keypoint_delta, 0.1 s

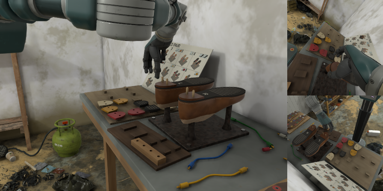R 31 195 835, 0 100 0, -33 0 94, 66, tips 15 7 125, 23 87 126, 6 87 125, -10 40 66, -22 39 60. Base. Camera 1226, 0 32 95, 100 0 0

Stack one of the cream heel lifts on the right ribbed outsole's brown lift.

R460519538501500498498499507t500499500i500500500m500500500r500500500l501500499 B500500500
